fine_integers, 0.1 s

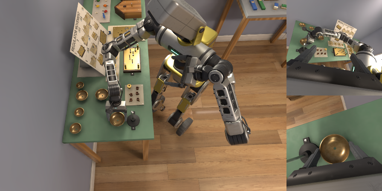R 503 -77 28, 31 28 -91, 68 -73 0, 89. L 249 68 406, 23 -85 -47, -84 -42 34, 110. Base. Camera 689 332 1118, -33 -33 -88, -70 72 -1
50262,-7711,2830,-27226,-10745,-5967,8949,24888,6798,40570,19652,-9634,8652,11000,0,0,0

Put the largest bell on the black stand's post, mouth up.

50262,-7713,3428,-27231,-10745,-5977,7900,24892,6799,40571,19650,-9633,8648,11000,0,-1,-2
